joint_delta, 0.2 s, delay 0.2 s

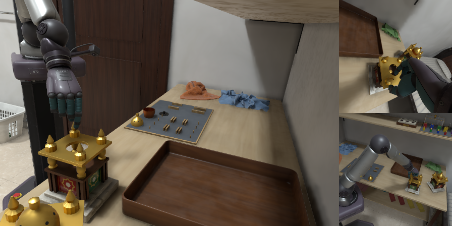R joints 16 39 20 96 -50 13 42, 641 7 199, 0 0 -100, 100 0 0, 21, tips 15 21 124, 15 72 125, 6 43 74, -10 40 66, -21 39 60. Torso joints 735. Camera 1263 -113 472, -77 52 -37, 53 84 8

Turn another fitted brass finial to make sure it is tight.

R453524436503482455537501t500500500i500499500m500500500r500500500l500499500
